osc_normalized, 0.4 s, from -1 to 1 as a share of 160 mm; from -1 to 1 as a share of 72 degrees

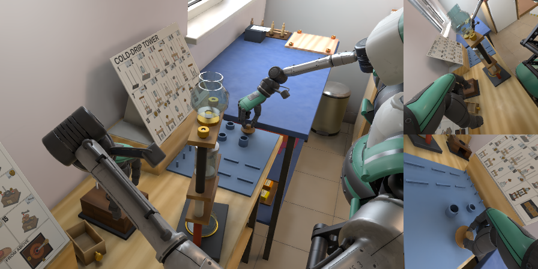R 468 -475 826, 0 0 -100, 76 65 0, 6, tips 15 29 124, 16 57 125, 6 44 68, -10 40 60, -21 40 55. L 490 297 1099, 0 0 -100, -21 98 0, 50, tips 15 -2 124, 15 -91 125, 6 -43 75, -10 -40 66, -22 -39 59. Base. Camera 186 704 1565, 31 -78 -55, -92 -40 4

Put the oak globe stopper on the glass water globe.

[-0.009, 0.277, 0.373, -0.002, -0.007, 0.000, 1.00, 0.000, 0.000, 0.000, 0.000, 0.000, 0.000, 0.001, 0.001, -0.020, 0.001, 0.005, -0.009, -0.003, 0.007, -0.014, 0.000, 0.000, 0.000, 0.000, 0.000, 0.000, -0.04, 0.000, 0.000, 0.000, 0.000, 0.000, 0.000, 0.000, 0.000, 0.000, 0.000, 0.000, 0.000, 0.000, 0.000, 0.000, 0.000, 0.000, 0.000]
